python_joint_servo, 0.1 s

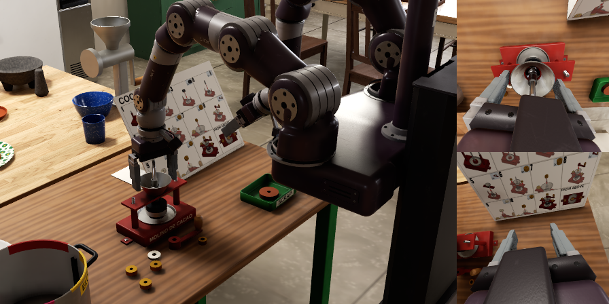R joints -3 32 54 92 0 -44 0, 509 -167 1046, 71 3 -70, 4 -100 0, 70. L joints -7 64 10 77 0 29 -9, 528 135 998, 0 0 -100, -27 -96 0, 94. Torso joints 939. Base. Camera -499 1088 1786, 57 -69 -45, -77 -64 0
right.servo_j([-0.050, 0.554, 0.951, 1.607, 0.007, -0.767, 0.006])
right.gripper.move(0.070)
left.servo_j([-0.114, 1.123, 0.166, 1.340, 0.002, 0.508, -0.159])
left.gripper.move(0.094)
torso.move(0.939)
base.move(0.000, 0.000, 0.000)

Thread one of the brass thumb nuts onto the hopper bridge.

right.servo_j([-0.051, 0.552, 0.952, 1.608, 0.007, -0.768, 0.006])
left.servo_j([-0.112, 1.031, 0.183, 1.423, 0.002, 0.499, -0.148])
left.gripper.move(0.054)
